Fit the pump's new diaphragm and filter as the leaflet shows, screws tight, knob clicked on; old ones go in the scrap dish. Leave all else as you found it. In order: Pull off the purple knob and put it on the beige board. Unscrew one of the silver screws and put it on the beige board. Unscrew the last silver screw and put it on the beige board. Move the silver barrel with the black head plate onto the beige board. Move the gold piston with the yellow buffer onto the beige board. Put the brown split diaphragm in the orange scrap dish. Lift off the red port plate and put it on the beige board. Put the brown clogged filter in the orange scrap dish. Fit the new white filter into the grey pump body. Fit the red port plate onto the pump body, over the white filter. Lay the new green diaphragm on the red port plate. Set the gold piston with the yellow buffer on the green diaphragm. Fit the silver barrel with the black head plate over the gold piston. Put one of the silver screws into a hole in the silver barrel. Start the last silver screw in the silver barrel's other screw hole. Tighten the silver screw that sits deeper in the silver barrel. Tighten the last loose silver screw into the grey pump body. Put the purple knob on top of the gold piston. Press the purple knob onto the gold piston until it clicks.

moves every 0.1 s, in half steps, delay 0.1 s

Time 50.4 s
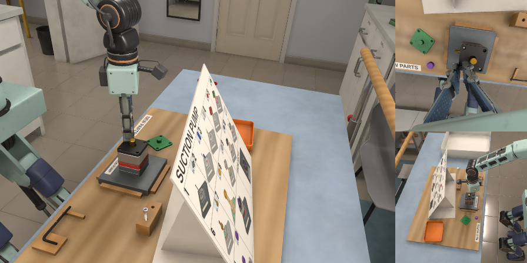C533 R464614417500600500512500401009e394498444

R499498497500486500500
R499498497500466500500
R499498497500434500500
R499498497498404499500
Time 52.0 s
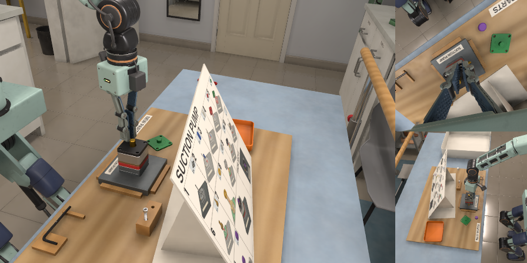C533 R464614417500600500545500589008e392498436

R501500498498388499500
R501500498498388499500
R501500498500388500500
R501500498500390500500
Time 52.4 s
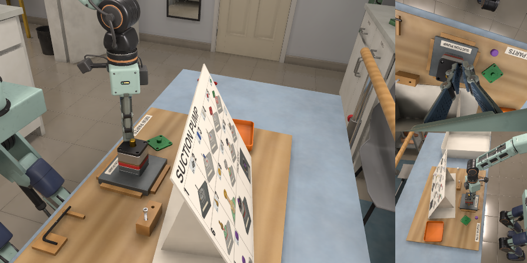C533 R464614417500600500464500593008e391498433

R500500500499390497500
R500500500499390497500
R500500500498390499500
R500500500498390499500
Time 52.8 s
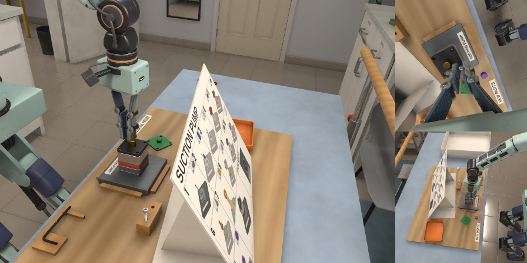C533 R464614417500600500407500536008e391498431

R500500500500390500500
R500500500500388500500
R500500500500388500500
R500500500499398497500
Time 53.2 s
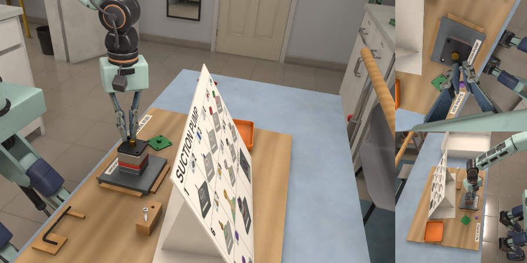C533 R464614417499600500411499455008e390498428

R500500500501436498500
R500500500500476500500
hold
hold
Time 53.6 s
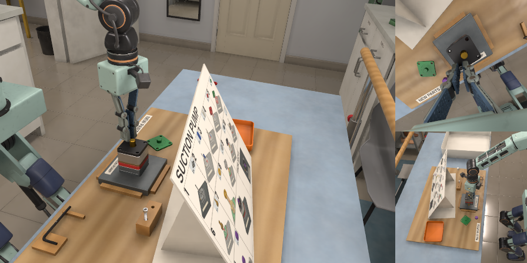C533 R464614417500600500443500418008e390498426

R500500500500518500510
R500500500500542500505
R500500500500574500500
R500500500500602500500
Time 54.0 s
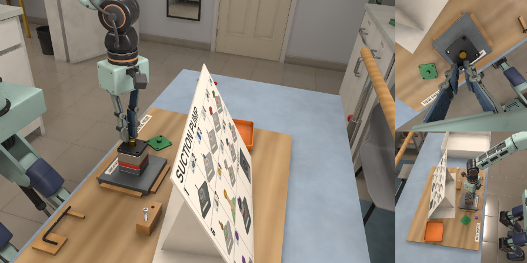C533 R464614417500600500432500427015e390498427

R500500500502618501500
R500500500502620501500
R500498500501618503500
R500500500499620502500
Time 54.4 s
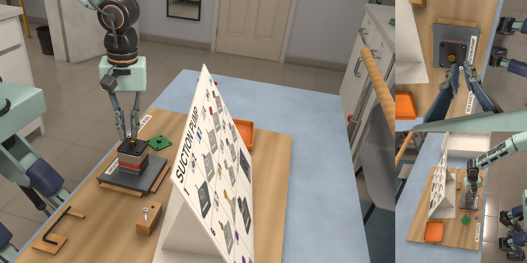C533 R464614417500600500400500501014e390498430

R500500500500620500500
R499500502502618501500
R500500500502618501500
R502502501501618503500
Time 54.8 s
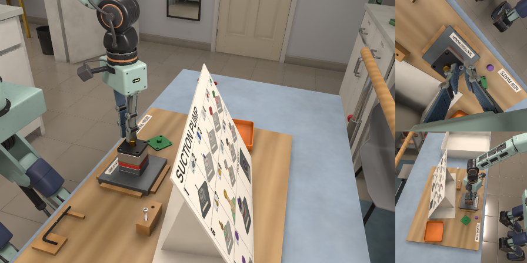C533 R464614417500600500439500579014e391498432

R500500500501618503500
R500500500500620500500
R500500500500620500500
R500500500500618500500
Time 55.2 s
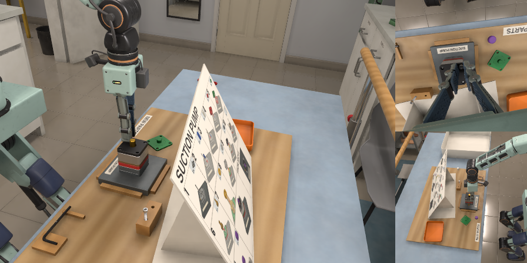C533 R464614417500600500523500597014e392498435

R500500500502618501500
R500500500502620501500
R500500500501620503500
R500500500499618502500
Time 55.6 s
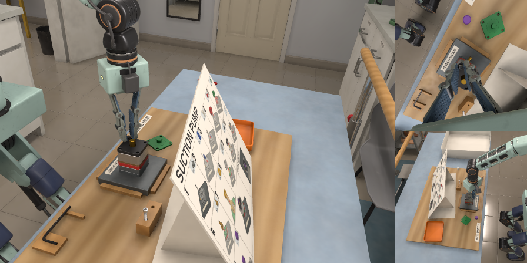C533 R464614417500600500591500542014e392498437

R500500500500620500500
R500500500500620500500
R500500500502618501500
R500500500502618501500
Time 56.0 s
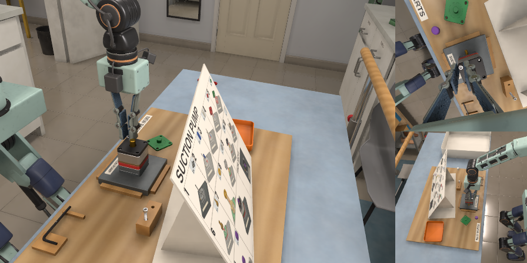C533 R464614417500600500590500455014e393498440

R499500497500620500500
R500500500499612502500
R500500500500570500500
R502500501500526500500
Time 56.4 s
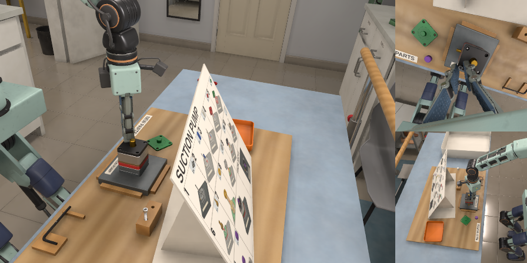C533 R464614417500600500524500403014e394498443

R500500500
hold
R500500500500496500486
R500500500500482500500
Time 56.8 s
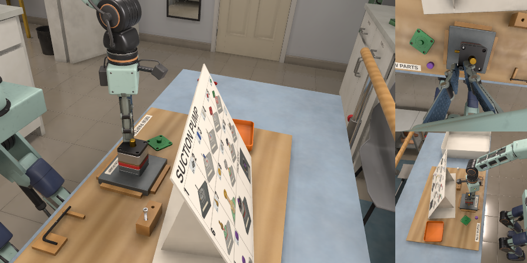C533 R464614417500600500512500401014e394498443

R500500500500460500500
R499500497498426499500
R499500497498398499500
R499500497500384500500
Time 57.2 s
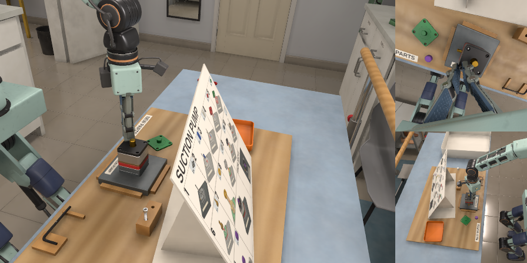C533 R464614417500600500542500409008e394498442

R499500497500380500500
R499500497499382497500
R499500497499380497500
R501500498498380499500
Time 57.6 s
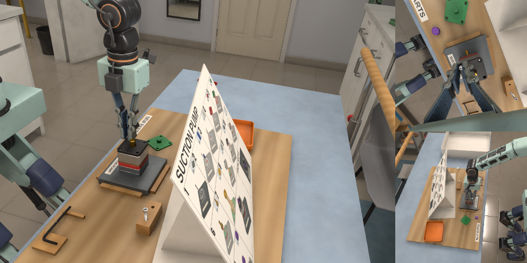C533 R464614417500600500597500475008e393498439

R501500498498380499500
R501500498498382499500
R501500498498382499500
R501500498498380499500
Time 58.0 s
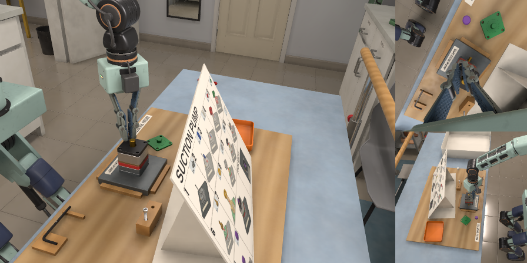C533 R464614417500600500580500560008e392498437

R501500498500380500500
R501500498500380500500
R501500498499380497500
R501500498499380497500
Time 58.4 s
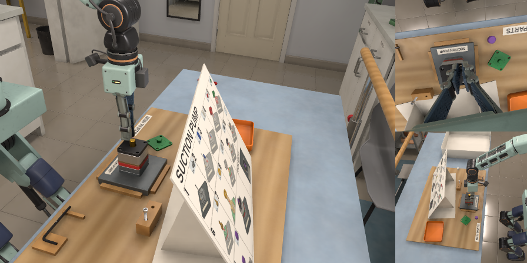C533 R464614417499600500502500600008e392498434

R501502498498382499500
R503502499498382499500
R500502500500380500500
R500502500500382500500
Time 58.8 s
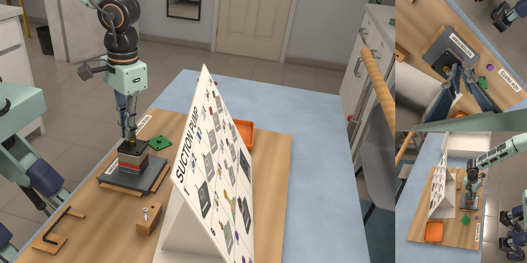C533 R464614417500600500423500564008e391498432

R500502500499380497500
R500502500499380497500
R500502500500380500500
R500502500500382500500
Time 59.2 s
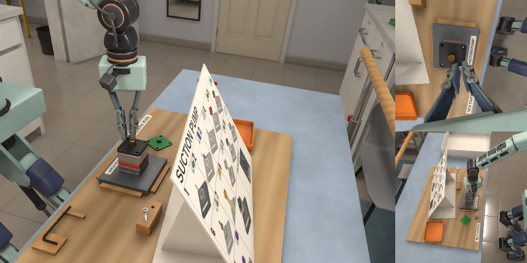C533 R464614417500600500402500480008e390498429

R500502500500388500500
R500502500500430500500
hold
hold
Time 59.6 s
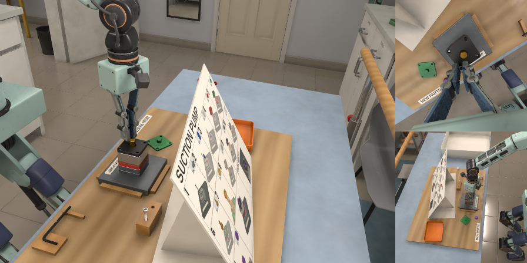C533 R464614417500600500442500419008e390498426

R500502500500500500500
R500502500500502500510
R500502500500518500506
R500500500500540500500
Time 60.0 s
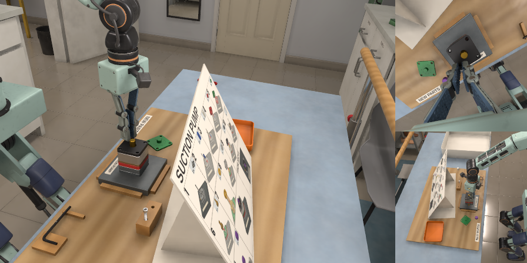C533 R464614417500600500441500419009e390498426

R500500500500574500500
R500500500500604500500
R500500500500616500500
R500500500500618500500
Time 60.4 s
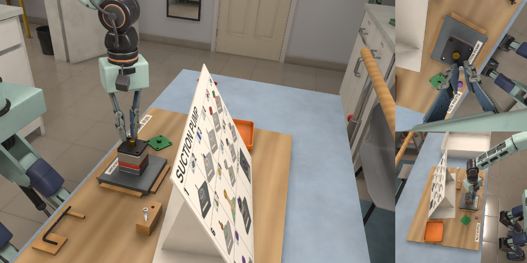C533 R464614417500600500405500467014e390498428

R500500500502620501500
R500500500502620501500
R500500500501620503500
R499500502499618502500
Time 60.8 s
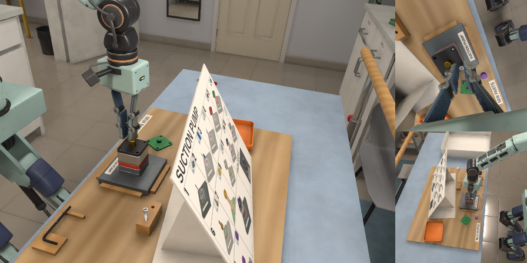C533 R464614417500600500416500554014e391498431

R500500500500620500500
R500500500502620501500
R500500500502620501500
R500500500499618502500
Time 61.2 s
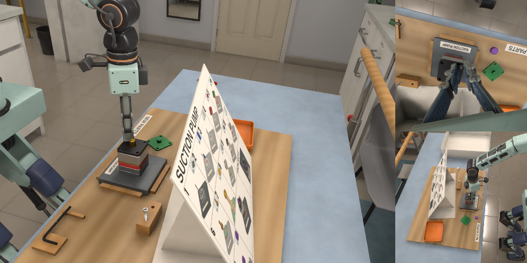C533 R464614417500600500490500600014e391498434

R500500500500618500500
R500500500502618501500
R500500500502620501500
R500500500500620500500
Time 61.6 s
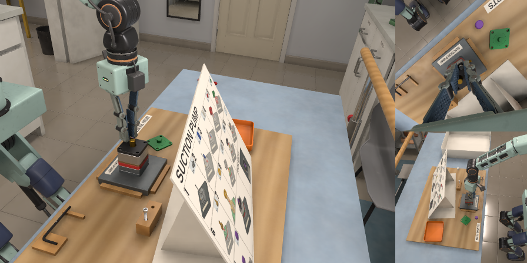C533 R464614417500600500572500570014e392498436

R500500500500618500500
R500500500502620501500
R500500500502620501500
R500500500501618503500
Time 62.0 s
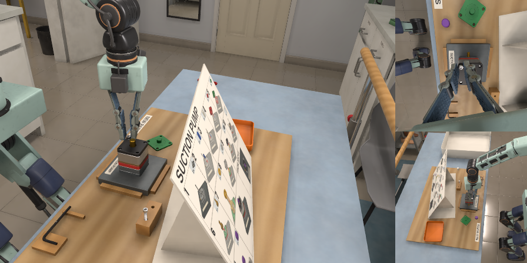C533 R464614417500600500599500488014e392498439

R500500500501620503500
R501502498500620500500
R500500500500618500500
R500500500500610500500
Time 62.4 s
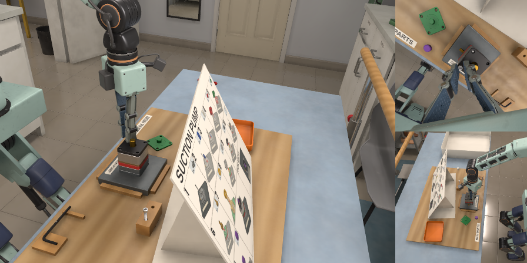C533 R464614417500600500552500415014e393498441

R500500500500570500500
R500500500500526500500
hold
hold
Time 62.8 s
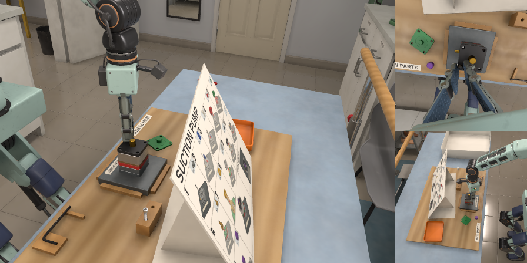C533 R464614417500600500512500401014e394498443

R500500500500480500486
R500500500500458500500
R500500500500426500500
R501500498498398499500
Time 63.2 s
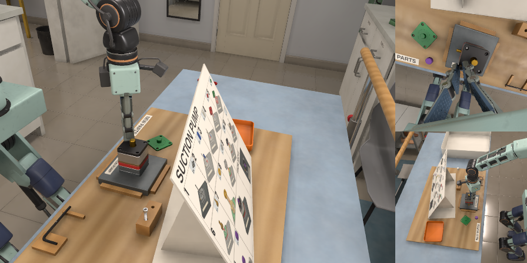C533 R464614417500600500533500406009e394498443

R501500498498384499500
R501500498498380499500
R501500498500380500500
R501500498500380500500
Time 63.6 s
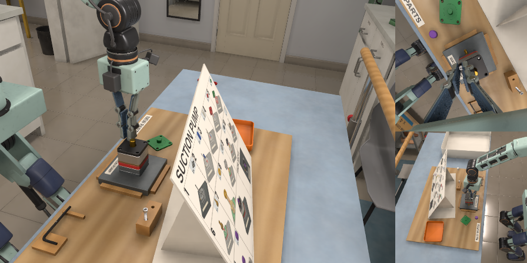C533 R464614417500600500593500464008e393498440

R501500498499380497500
R501500498499382497500
R501500498498382499500
R501500498500382500500
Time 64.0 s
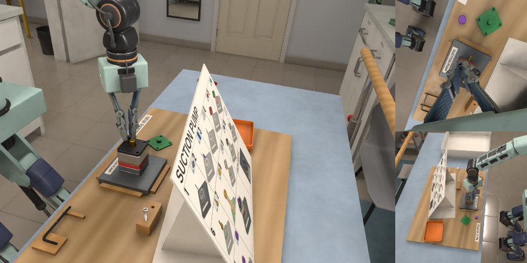C533 R464614417500600500586500551008e392498437

R501500498500380500500
R501500498499380497500
R501500498499380497500
R501500498498380499500
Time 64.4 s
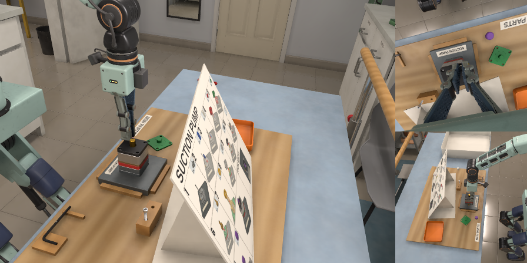C533 R464614417500600500503500600008e391498434

R501500498498380499500
R501500498498380499500
R501500498500380500500
R500502500500380500500
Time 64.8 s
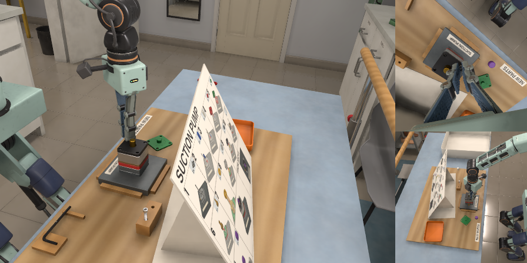C533 R464614417500600500431500572008e391498432

R500502500499382497500
R500502500499382497500
R500502500500380500500
R500502500500380500500
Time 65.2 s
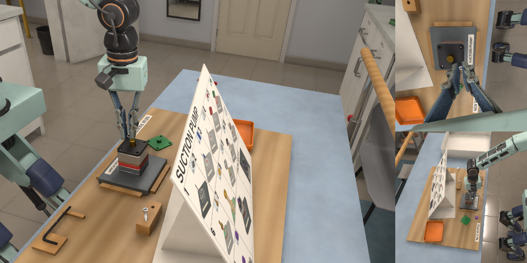C533 R464614417500600500400500491008e390498430

R500502500499380497500
R500502500499390497500
R500502500500432500500
R500502500500474500500
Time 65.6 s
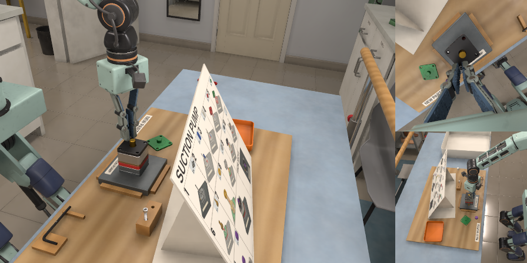C533 R464614417500600500439500421008e389498427

R500502500500496500500
hold
R500502500500504500510
R500502500500518500506
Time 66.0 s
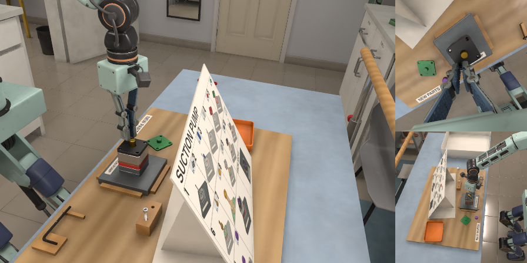C533 R464613417500600500443500418008e390498426

R500502500500540500500
R500500500502574501500
R500498500502602501500
R500498500499616502500
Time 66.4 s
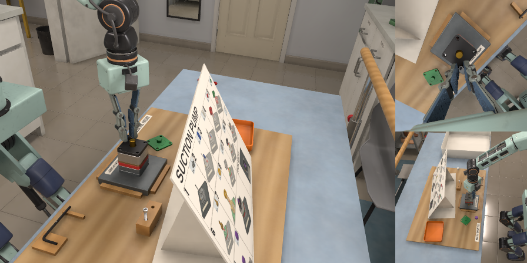C533 R464614417500600500415500448014e390498427

R500500500499620502500
R500500500502620501500
R500500500502620501500
R500500500499620502500
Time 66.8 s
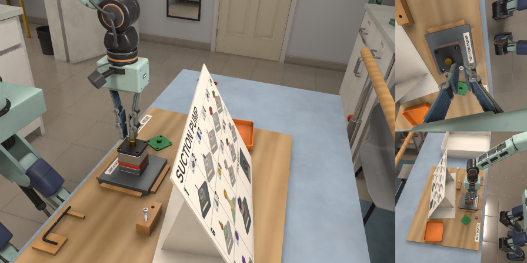C533 R464614417500600500406500534014e390498430

R500500500499618502500
R500500500502620501500
R500500500502618501500
R500500500500620500500
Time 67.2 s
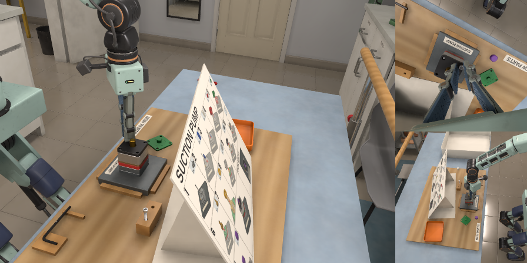C533 R464613417500600500468500595014e391498433

R500502500500618500500
R500500500502620501500
R500500500502620501500
R500500500499618502500
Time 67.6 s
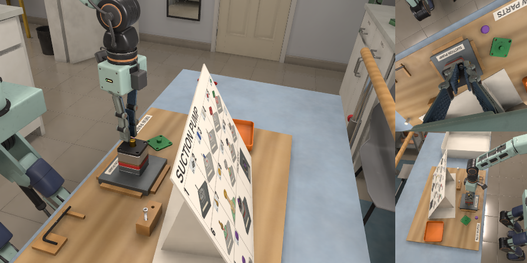C533 R464613417500600501554500584014e392498435

R500500500499620502500
R500500500502618501500
R500500500502618501500
R500500500500620500500
